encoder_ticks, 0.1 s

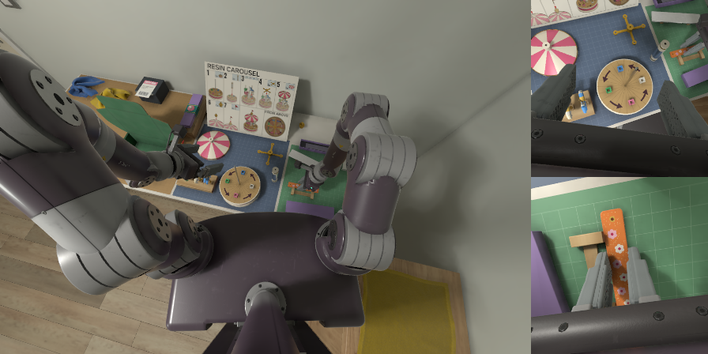R joints 10 52 43 90 111 20 -19, 358 -169 19, 8 31 -95, 97 -23 0, 21. L joints 28 -8 33 142 101 39 15, 330 174 323, 54 -42 -73, -64 -76 -3, 94. Torso joints 855. Base. Camera 1 -1 888, 42 -1 -91, -2 -100 0
2161,2645,2541,3077,3315,2275,1834,21,2364,1958,2427,3667,3195,2494,2218,94,855,0,0,2048

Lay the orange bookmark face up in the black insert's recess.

2163,2627,2542,3092,3313,2275,1835,20,2364,1958,2426,3668,3194,2494,2219,94,854,0,0,2048
